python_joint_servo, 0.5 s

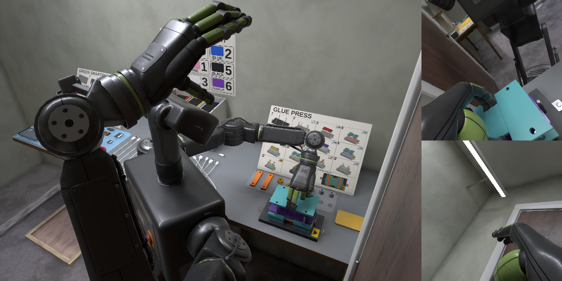R joints 52 140 51 91 -55 73 -140, 57 -200 770, 91 15 -39, 39 4 92, 96, tips 15 -12 123, 21 106 124, 4 106 125, -13 107 122, -28 104 102. L joints 84 8 -84 56 119 -97 -97, 466 -2 118, -3 1 -100, 84 54 -2, 52, tips 15 -12 124, 24 -79 126, 7 -79 125, -10 -42 58, -21 -41 53. Torso joints 445. Base. Camera -157 -577 920, 38 74 -55, 87 -48 -4
right.servo_j([0.899, 2.435, 0.897, 1.596, -0.965, 1.283, -2.435])
right.gripper.move(0.096)
right.move_thumb(0.015, -0.012, 0.123)
right.move_index(0.021, 0.106, 0.124)
right.move_middle(0.004, 0.106, 0.125)
right.move_ring(-0.013, 0.107, 0.122)
right.move_little(-0.028, 0.104, 0.102)
left.servo_j([1.459, 0.143, -1.467, 0.984, 2.085, -1.699, -1.687])
left.gripper.move(0.052)
left.move_thumb(0.015, -0.012, 0.124)
left.move_index(0.024, -0.079, 0.126)
left.move_middle(0.007, -0.079, 0.125)
left.move_ring(-0.010, -0.042, 0.058)
left.move_little(-0.021, -0.041, 0.053)
torso.move(0.445)
base.move(0.000, 0.000, 0.000)

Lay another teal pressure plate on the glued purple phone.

left.servo_j([1.442, 0.140, -1.470, 0.977, 2.072, -1.689, -1.700])
left.gripper.move(0.038)
left.move_thumb(0.015, -0.018, 0.124)
left.move_index(0.024, -0.075, 0.125)
left.move_middle(0.006, -0.075, 0.125)
